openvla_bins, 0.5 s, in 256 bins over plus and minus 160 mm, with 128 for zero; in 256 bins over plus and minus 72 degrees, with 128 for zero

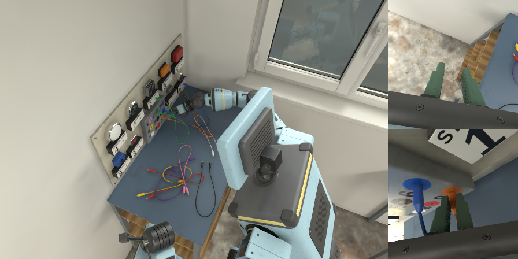R -150 -75 1595, -84 41 34, 31 -15 94, 11. L -187 406 935, -42 49 76, 25 -74 62, 28. Base. Camera 1279, 1 -63 -78

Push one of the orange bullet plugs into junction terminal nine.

130 129 127 128 128 128 1 128 128 128 128 128 128 65 128 128 128
